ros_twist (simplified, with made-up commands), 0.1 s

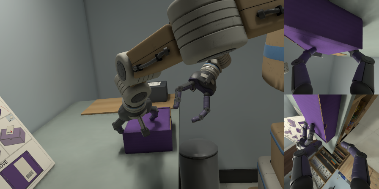R 355 40 84, 46 66 -59, -73 -9 -67, 52, tips 0 -35 146, 0 34 147. L 500 91 67, 22 -72 -66, 86 46 -21, 84, tips 0 50 146, 0 -51 146. Base. Camera 280 827 344, 25 -94 -24, -97 -23 -11

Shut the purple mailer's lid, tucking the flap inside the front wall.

right_twist: {linear: {x: -0.006, y: -0.006, z: 0.007}, angular: {x: 0.00, y: 0.00, z: 0.00}}
right_gripper: {position: 0.052}
right_thumb: {thumb_x: 0.000, thumb_y: 0.000, thumb_z: 0.000}
right_index: {index_x: 0.000, index_y: 0.000, index_z: 0.000}
left_twist: {linear: {x: -0.005, y: 0.000, z: -0.006}, angular: {x: 0.01, y: -0.02, z: -0.04}}
left_gripper: {position: 0.084}
left_thumb: {thumb_x: 0.000, thumb_y: 0.000, thumb_z: 0.000}
left_index: {index_x: 0.000, index_y: 0.000, index_z: 0.000}
cmd_vel: {linear: {x: 0.000, y: 0.000}, angular: {z: 0.00}}
